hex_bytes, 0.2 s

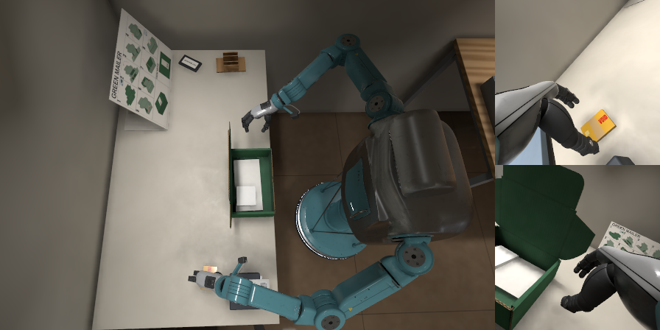R 62 1090 518, -18 92 -35, -98 -21 -4, 52, tips 15 13 124, 21 80 125, 4 80 125. L -101 1122 -41, -1 100 1, 99 1 -12, 82, tips 15 2 124, 21 -95 126, 4 -95 125. Base. Camera 1218, 3 95 32, 100 -3 0

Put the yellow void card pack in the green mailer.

8008008008008008007558008008008008008008008008007BF7BEA187FD7FF7C8258800800800800800800800800800800800800
